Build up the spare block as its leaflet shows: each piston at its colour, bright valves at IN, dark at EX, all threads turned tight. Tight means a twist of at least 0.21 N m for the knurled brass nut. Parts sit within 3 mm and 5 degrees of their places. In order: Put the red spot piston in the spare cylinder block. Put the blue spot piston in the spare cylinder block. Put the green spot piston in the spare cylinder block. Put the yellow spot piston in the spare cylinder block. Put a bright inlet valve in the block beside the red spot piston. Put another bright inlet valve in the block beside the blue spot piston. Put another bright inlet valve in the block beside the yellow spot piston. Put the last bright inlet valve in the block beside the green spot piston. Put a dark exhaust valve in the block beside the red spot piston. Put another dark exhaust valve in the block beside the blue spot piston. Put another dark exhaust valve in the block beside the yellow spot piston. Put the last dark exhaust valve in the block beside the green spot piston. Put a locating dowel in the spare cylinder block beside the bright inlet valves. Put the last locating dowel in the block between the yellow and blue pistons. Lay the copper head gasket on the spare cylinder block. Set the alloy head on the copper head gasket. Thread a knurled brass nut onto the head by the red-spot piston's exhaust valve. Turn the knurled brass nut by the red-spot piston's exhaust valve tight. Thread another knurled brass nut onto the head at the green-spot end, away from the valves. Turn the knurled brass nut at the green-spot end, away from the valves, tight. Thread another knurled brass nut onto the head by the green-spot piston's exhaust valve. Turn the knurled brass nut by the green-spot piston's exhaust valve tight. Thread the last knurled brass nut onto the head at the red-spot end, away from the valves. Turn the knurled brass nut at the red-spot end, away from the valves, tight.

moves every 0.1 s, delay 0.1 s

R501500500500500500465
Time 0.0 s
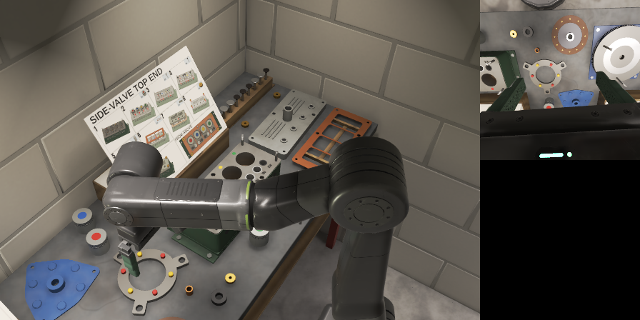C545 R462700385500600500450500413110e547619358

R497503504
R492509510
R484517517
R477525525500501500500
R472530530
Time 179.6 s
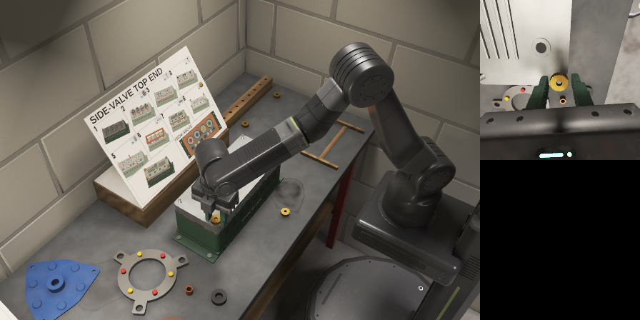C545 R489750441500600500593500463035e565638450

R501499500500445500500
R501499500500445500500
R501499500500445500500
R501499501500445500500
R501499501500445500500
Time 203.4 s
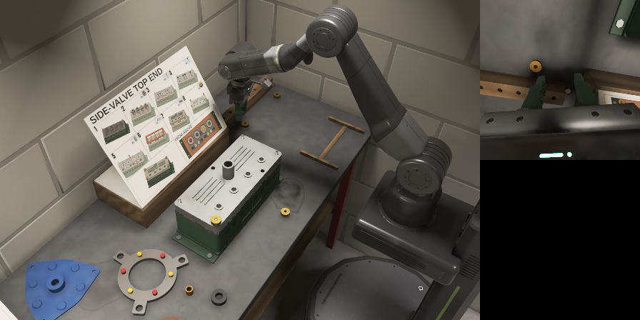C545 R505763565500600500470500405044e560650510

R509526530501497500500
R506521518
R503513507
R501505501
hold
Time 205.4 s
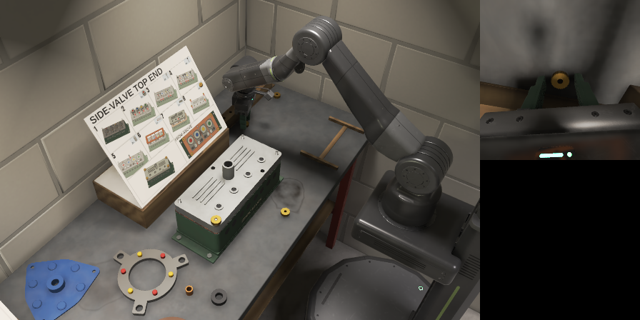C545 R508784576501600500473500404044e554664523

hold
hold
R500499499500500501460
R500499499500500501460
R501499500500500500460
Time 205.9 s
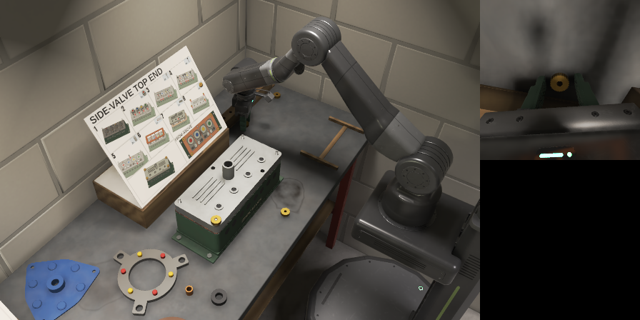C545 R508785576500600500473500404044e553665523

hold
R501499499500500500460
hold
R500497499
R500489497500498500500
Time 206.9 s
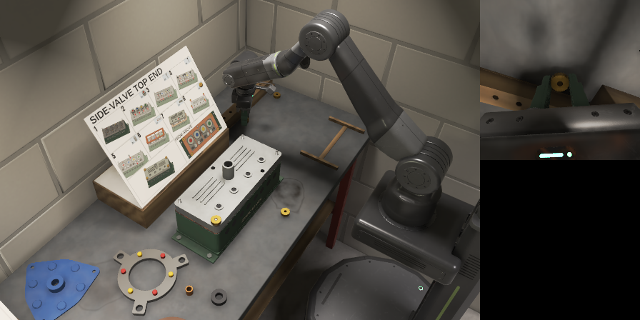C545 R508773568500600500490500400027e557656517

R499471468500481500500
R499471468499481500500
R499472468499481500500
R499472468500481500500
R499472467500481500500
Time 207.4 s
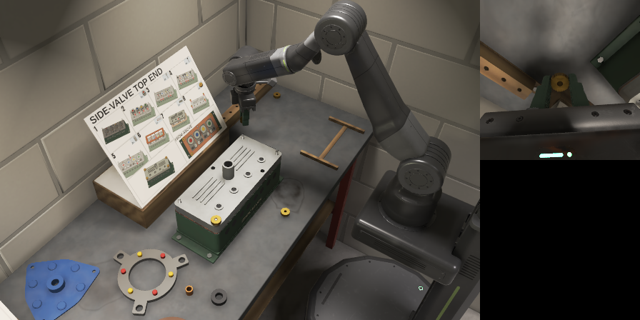C545 R507757550500600500527500404027e563644504

R499472467500481500500
R499474466500481499500
R499476466500482500500
R499482466499483500500
R499489469499485500500
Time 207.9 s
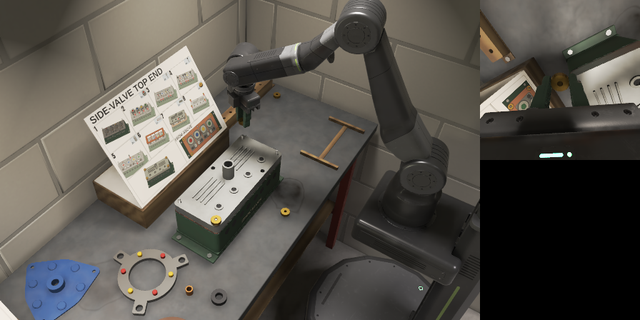C545 R506743531500600500559500419027e571634491

R499501478500490500500
R500510487500495500500
R501509495
hold
hold
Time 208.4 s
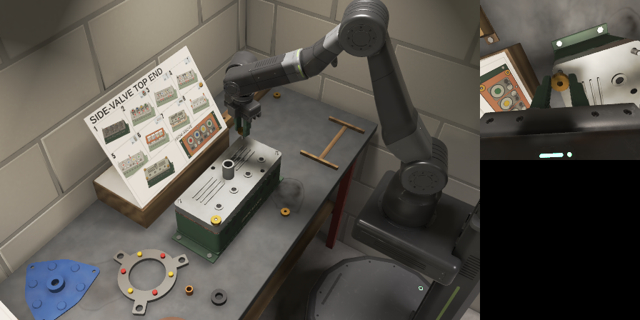C545 R505745523500600500569500428027e572633486

hold
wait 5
R501505500
R502510500
R502511500
R501508500500503500500
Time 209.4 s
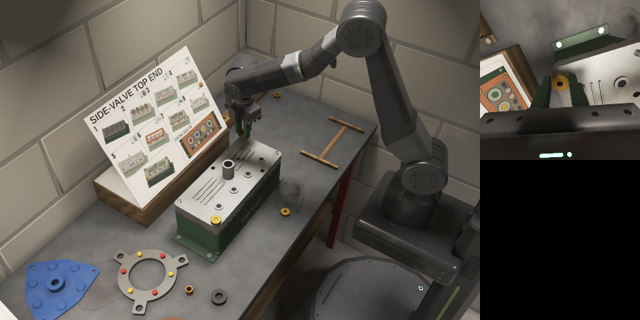C545 R506748523500600500569500428027e571634487

R500504500500522500500
R501501500500542500500
R501501500500551500500
R501501500500552500500
R501501500500553500500
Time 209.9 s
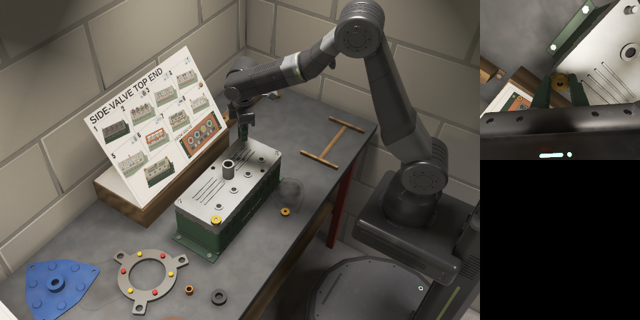C545 R506749523500600500514500401027e570634487

R501501500500553500500
R501501500500553500500
R501501500500553500500
R501501500500553500500
R501501500500553500500
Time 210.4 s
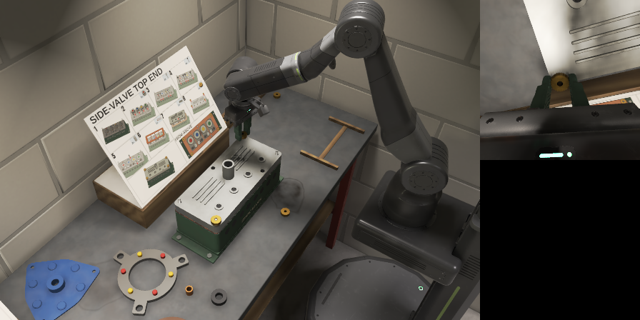C545 R506749523500600500425500434027e570634487

R501501500500553500500
R501501500500552500500
R501501500500552500500
R501501500500553500500
R501501500500553500500
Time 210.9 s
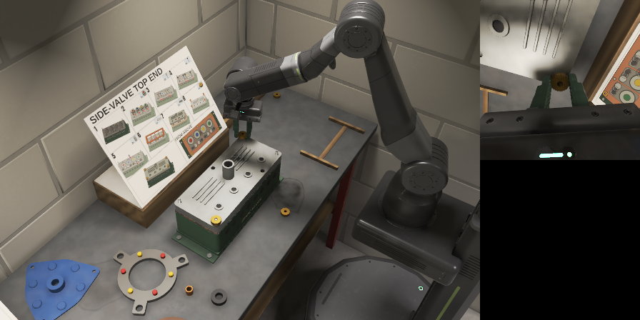C545 R506749523500600500404500527027e570634487

R501501500500553500500
R501501500500553500500
R501501500500553500500
R501501500500553500500
R501500500500549500500
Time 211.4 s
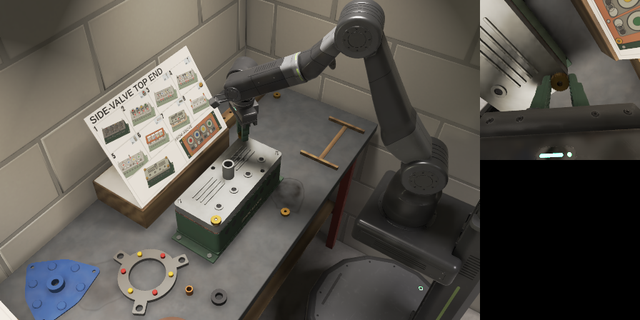C545 R506749523500600500471500596027e570634487

R501500500500531500500
hold
R501500500500502500500
hold
R501501500500500500510
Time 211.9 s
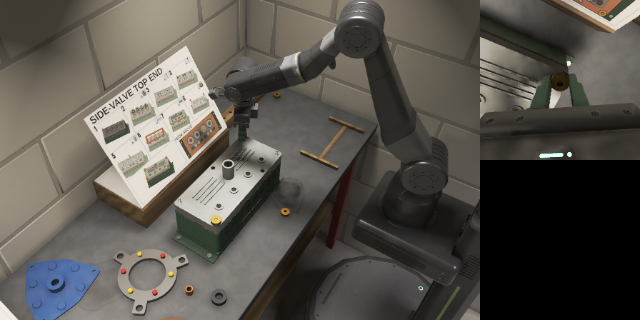C545 R506750523500600500508500600027e570634487

R501501500500500500508
hold
R501500500
R502498500500496500500
R502498500500477500500
R501499500500456500500
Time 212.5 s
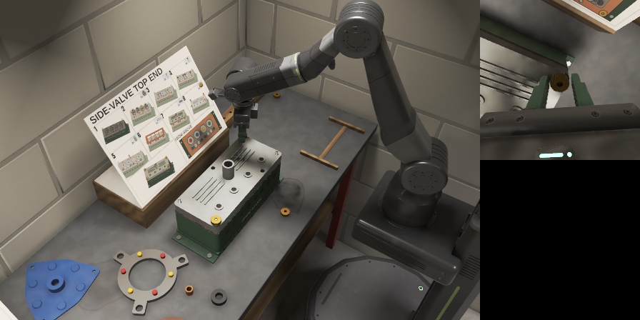C545 R506750523500600500505500600035e570634487

R500500500500447500500
R501499499500445500500
R501499499500445500500
R501499500500445500500
R501499500500445500500
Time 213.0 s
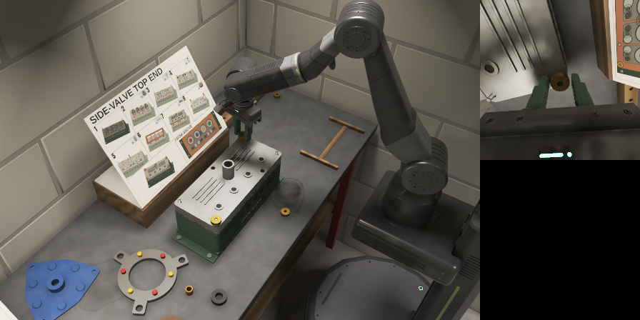C545 R506750523500600500422500562035e570634487

R501499500500445500500
R501499500500445500500
R501500500500445500500
R501500500500445500500
R501499500500445500500
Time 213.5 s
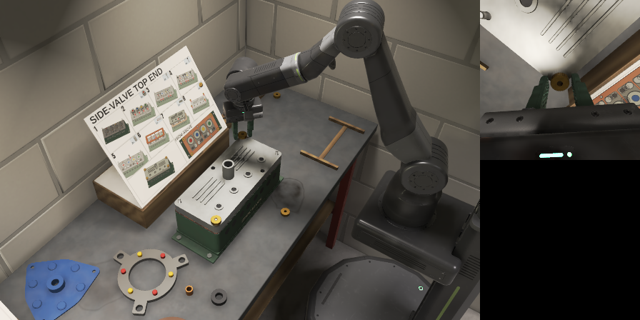C545 R506750523500600500407500463035e570634487

R501499500500445500500
R501499500500446500500
R501499500500446500500
R501499499500445500500
R501499499500445500500
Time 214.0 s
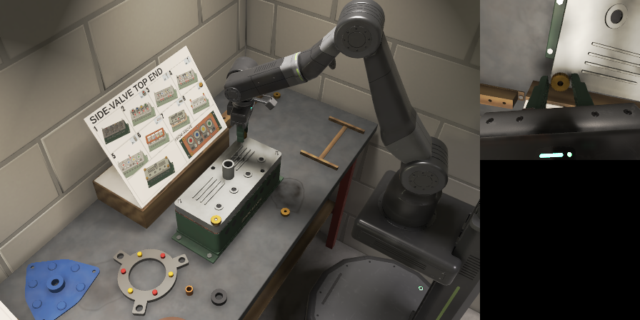C545 R506750523500600500485500401035e570634487

R501499500500445500500
R501499500500445500500
R501499500500445500500
R501499500501445500500
R501500500501445500500
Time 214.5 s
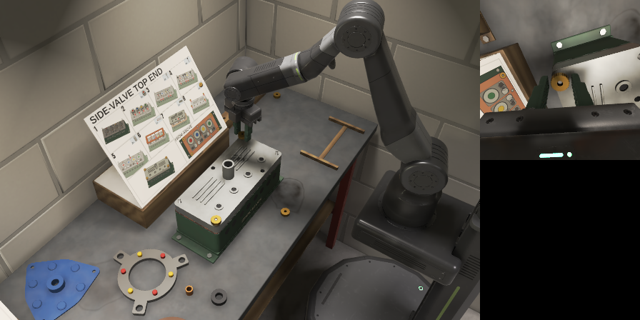C545 R506749523500600499578500438035e570634487

R501499500500445500500
R501499500500445500500
R501499500500445500500
R501499499500445500500
R501499500500445500500
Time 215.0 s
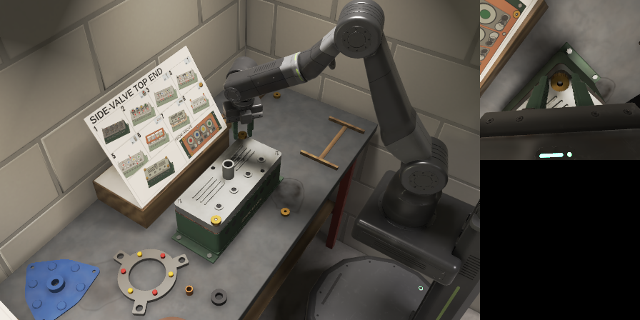C545 R506749523500600500593500537035e570634487

R501499500500449500500
R501499500500469500500
R501500500500489500500
hold
hold
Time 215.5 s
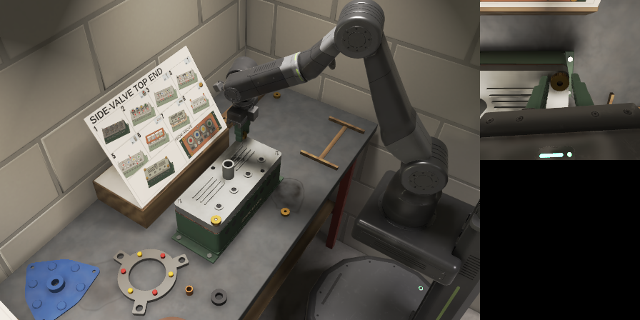C545 R506749523500600500547499588035e570634487

R501499499499501501465
hold
R501499500500500500500
hold
hold
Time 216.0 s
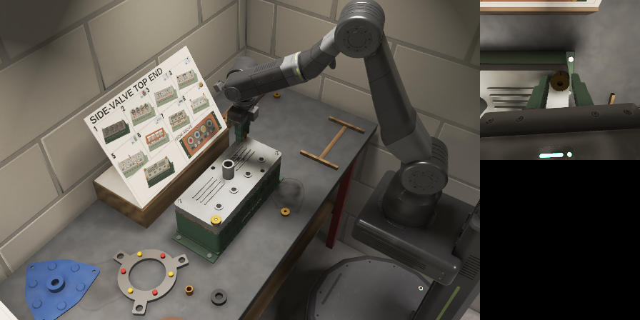C545 R506749523500600500548500588034e570634487

hold
R501499500500504500500
R501499500500522500500
R501499500500541500500
R501499500500549500500
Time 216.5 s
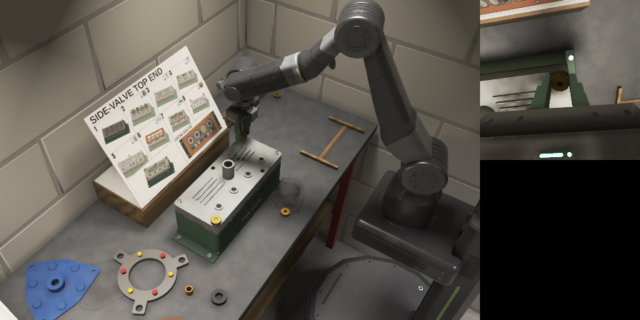C545 R506749523500600500566500575027e570634487

R501499500500551500500
R501499500500551500500
R501499500500551500500
R501499500500551500500
R501499500500552500500
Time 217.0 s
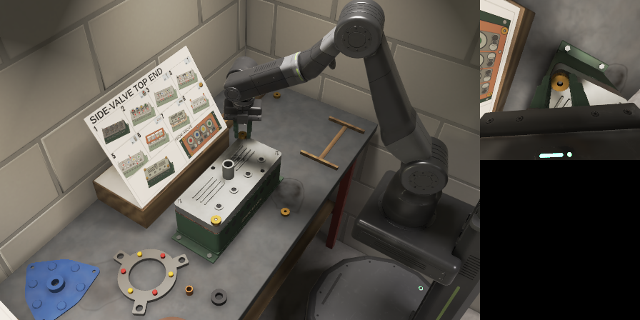C545 R506750523500600500599500488027e570634487

R501499500500552500500
R501499500500551500500
R501499500500551500500
R501499500500551500500
R501499500500551500500
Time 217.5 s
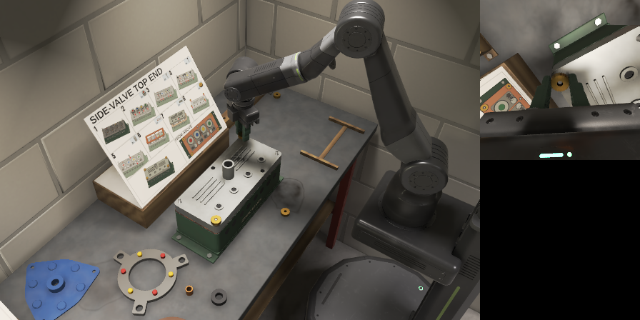C545 R506750523500600500545500411027e570634487

R501499500500551500500
R501499500500552500500
R501500500500552500500
R501500500500551500500
R501500500500551500500
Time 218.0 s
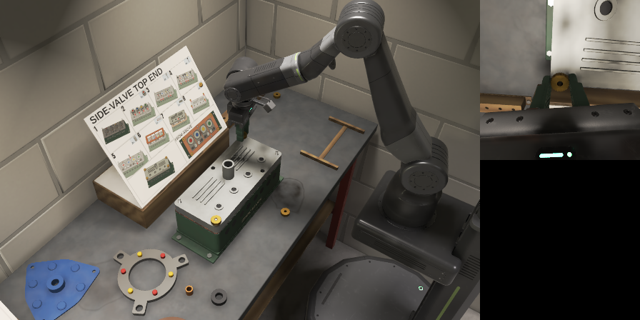C545 R506750523500600500451500413027e570634487

R501500500500551500500
R501500500500551500500
R501500500500551500500
R501500500500552500500
R501500500500552500500
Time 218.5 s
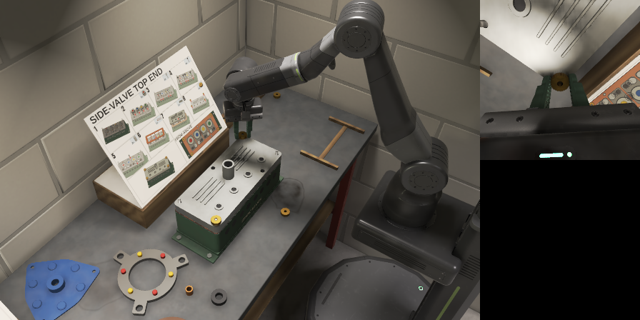C545 R506750523500600500400500492027e570634487

R501500500500551500500
R501500500500551500500
R501500500500551500500
R501500500500551500500
R501500500500551500500
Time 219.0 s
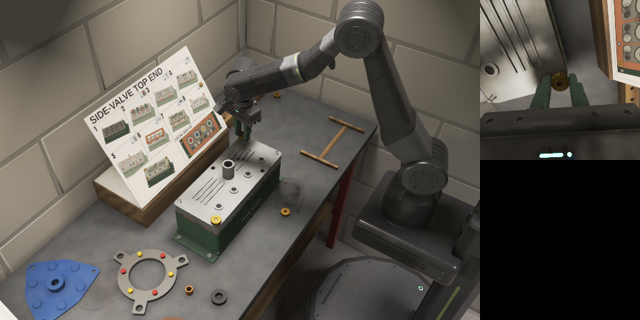C545 R506750523500600500437500578027e570634487

R501500500500552500500
R501500500500548500500
R501500500500529500500
R501500500500510500500
hold
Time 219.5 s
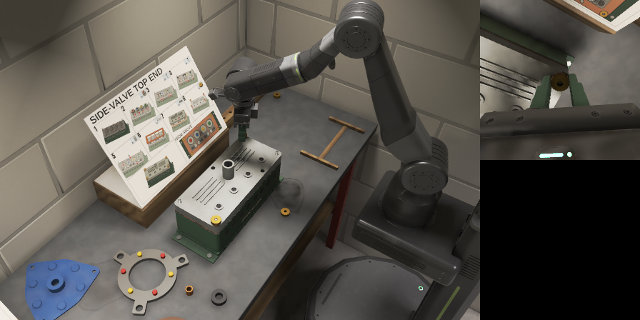C545 R505750523500600500507500600027e570634487

hold
R501500500500500500510
R501500500500500500508
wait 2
R502499500500496500500
R502498500500478500500
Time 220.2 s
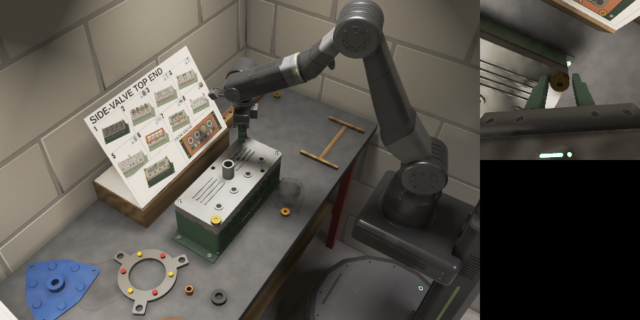C545 R505750523500600500508500600037e569634487

R501499500500459500500
R500499500500451500500
R501499499500449501500
R501499499500449501500
R501499500500449500500
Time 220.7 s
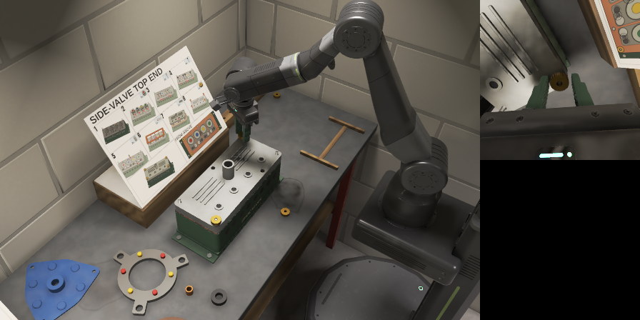C545 R506750523500600500441500580035e570634487

R501500500500449500500
R501500500500449500500
R501499500500448500500
R501499500500448500500
R501499500500449500500
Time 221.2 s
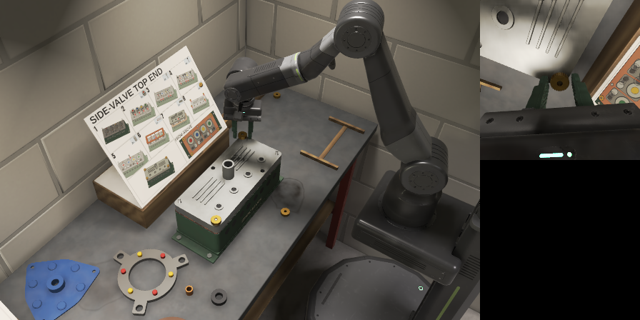C545 R505750523500600500400500496035e570634487

R501499500500449500500
R501499500500449500500
R501500500500449500500
R501500500500449500500
R501499499500449500500
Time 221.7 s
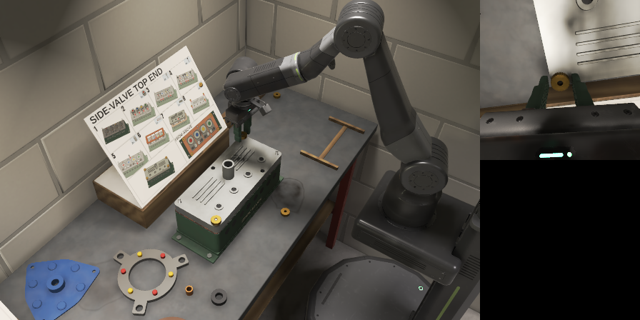C545 R506750523500600500448500415035e570634487

R501499499500449500500
R501499500500449500500
R501499500500449500500
R501499500500448501500
R501499500500448501500
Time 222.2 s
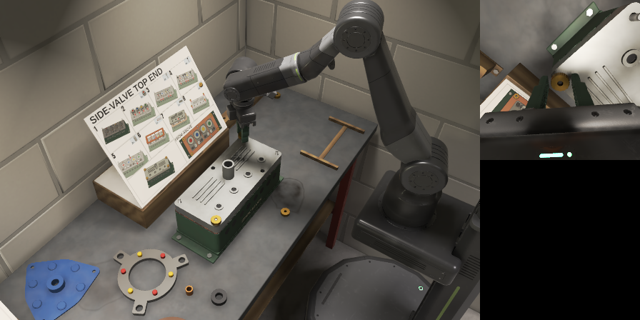C545 R506750523501600500541500409035e569634487

R502499500500449500500
R501500500500449500500
R501500500500449500500
R501499500500449500500
R501499499500449500500
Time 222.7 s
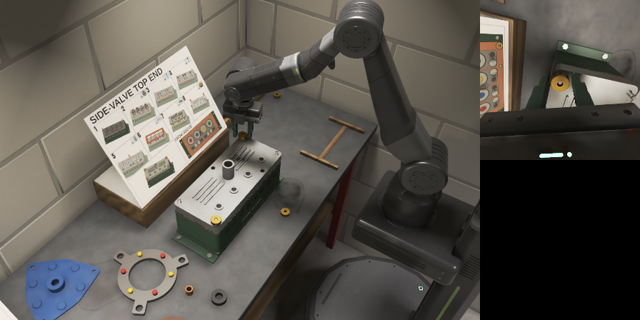C545 R506750523500600500599500483035e569634487

R501499499500449501500
R501499500500449501500
R501499500500449500500
R501500500500452500500
R501500500500470500500
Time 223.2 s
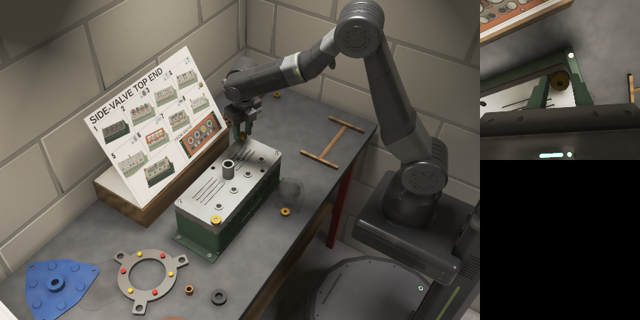C545 R506750523500600500569500572035e570634487

hold
hold
hold
R501499500500500501465
hold
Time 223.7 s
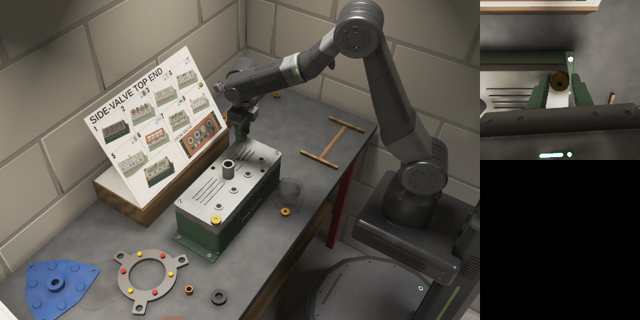C545 R506750523500600500548500588035e569634487

R501499500500500500500
hold
hold
hold
R501499500500512500500
R501499500500532500500
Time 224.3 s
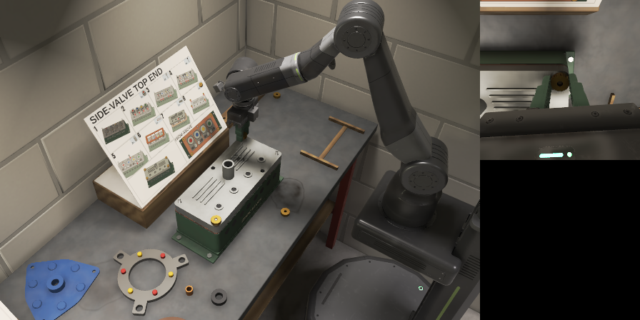C545 R506750523500600500550500587027e570634487

R501499500500546500500
R501499500500551500500
R501499500500551500500
R501499500500551500500
R501499500500551500500
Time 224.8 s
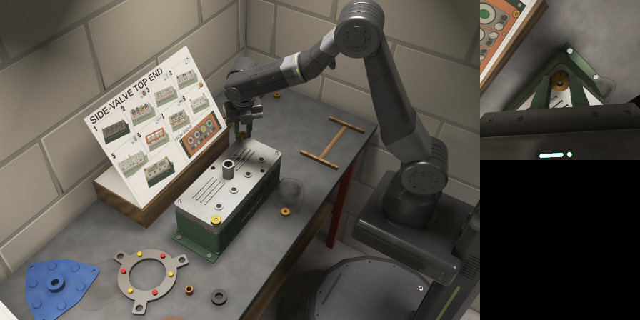C545 R506750523500600500599500517027e570634487

R501499500500551500500
R501499500500552500500
R501499500500552500500
R501500500500551500500
R501500500500551500500
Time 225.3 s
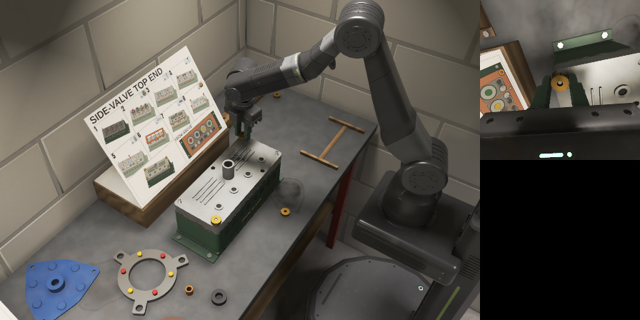C545 R506750523500600500569500427027e570634487

R501500500500551500500
R501500500500551500500
R501500500500552500500
R501500500500552500500
R501500500500551500500
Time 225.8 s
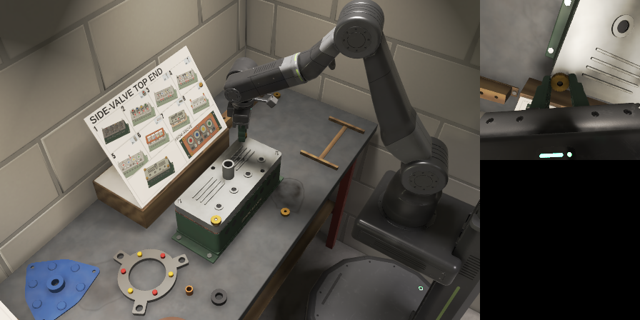C545 R506750523500600500478500402027e569634487

R501500500500551500500
R501500500500551500500
R501500500500551500500
R501500500500551500500
R501500500500552500500
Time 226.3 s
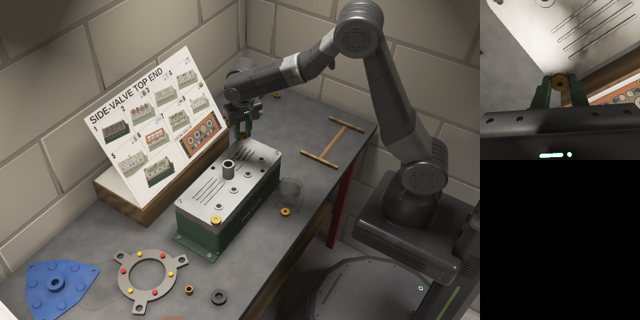C545 R506750523500600500407500463027e569634487

R501500500500552500500
R501500500500551500500
R501500500500551500500
R501500500500551500500
R501500500500551500500
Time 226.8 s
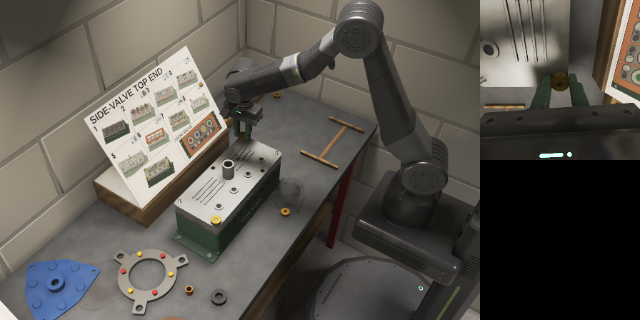C545 R506750523500600500418500557027e569634487

R501500500500551500500
R501500500500552500500
R501500500500552500500
R501500500500539500500
R501500500500519500500
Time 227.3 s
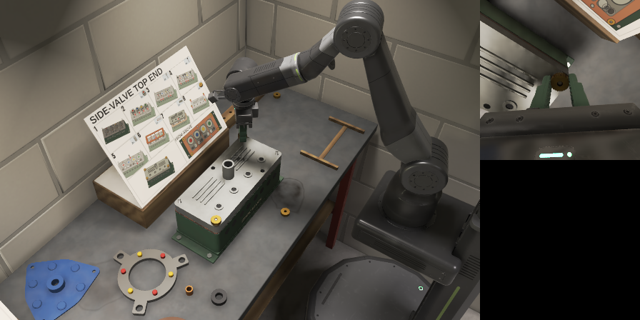C545 R506750523500600500499500600027e569634487

hold
hold
R501500500500499500510
R501500500500499500508
hold
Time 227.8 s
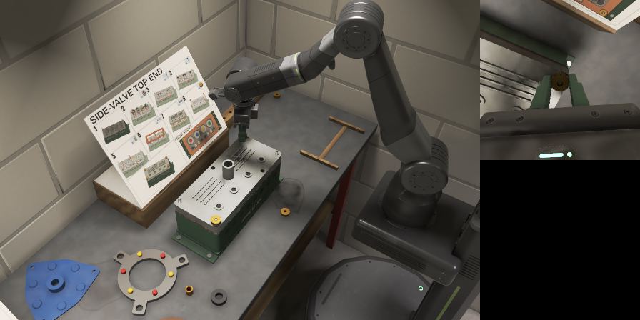C545 R506750523500600500508500600027e569634487

hold
R501499500500497500500
R501499500500479500500
R501499500500459500500
R501499499500450501500
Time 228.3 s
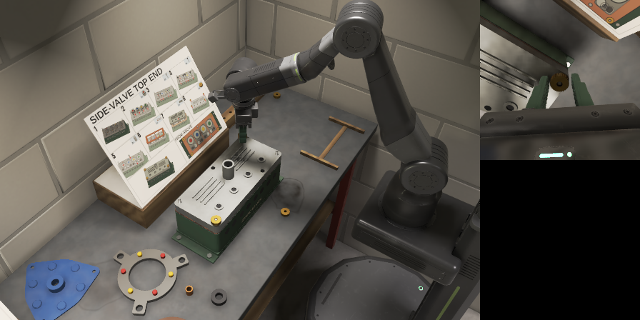C545 R506750523500600500485500599035e569635487

R501499499500449501500
R502499500500449500500
R501499500500449500500
R501499500500449500500
R501499500500449500500
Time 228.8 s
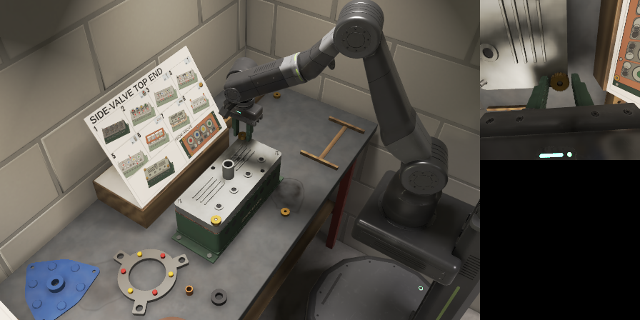C545 R506750523500600500410500543035e569634487

R501499500500448500500
R501500500500448500500
R501500500500449500500
R501499500500449500500
R501499500500449500500
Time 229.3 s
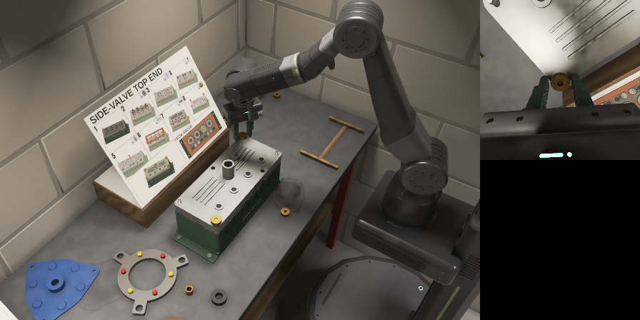C545 R506750523500600500414500449035e569635487

R501499499500449500500
R501499499500449500500
R501499500500449500500
R501500500500449500500
R501500500500449500500
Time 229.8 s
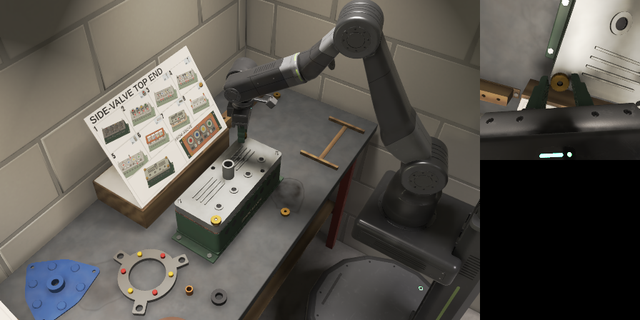C545 R506750523500600500494500400035e569634487

R501499500500449500500
R501499500500449500500
R501499500500448500500
R501499500500448500500
R501499500500449500500
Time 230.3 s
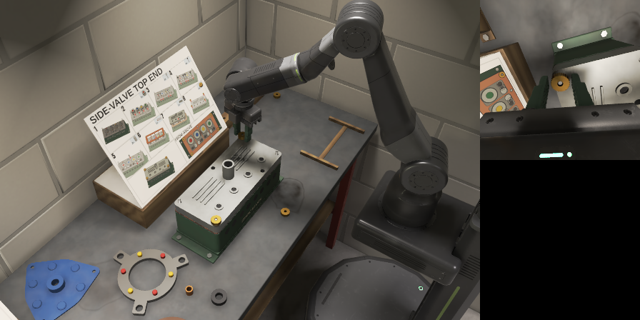C545 R506750523500600500579500439035e569634487

R501499500500449500500
R501500500500449501500
R501500499500449501500
R502499499500449500500
R501499500500449500500
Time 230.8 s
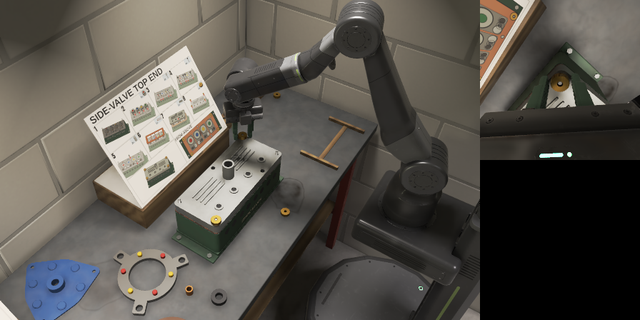C545 R506750523500600500595500532035e570634487

R501499500500449500500
R501499500500452500500
R501499500500470500500
R501500500500490500500
hold
